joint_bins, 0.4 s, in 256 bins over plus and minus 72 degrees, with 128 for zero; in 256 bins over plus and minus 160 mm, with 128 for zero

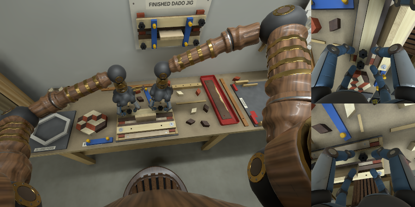R joints 33 99 -118 118 85 -60 -128, 555 -98 91, -1 0 -100, -85 -53 1, 72, tips 0 -46 179, 46 1 178, 1 46 179, -46 0 179. L joints 44 63 -93 119 65 -100 131, 556 108 92, 0 0 -100, -53 -85 0, 72, tips 0 46 179, 46 0 179, 0 -46 178, -46 0 179. Torso joints 442. Base. Camera 109 -9 784, 55 -7 -83, -13 -99 0

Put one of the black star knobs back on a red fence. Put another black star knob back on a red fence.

128 128 128 127 129 128 127 91 128 129 128 127 127 128 127 127 128 130 128 127 128 128 128 128 128 128 129 91 128 126 128 126 128 128 128 129 128 130 128 128 128 128 128 128
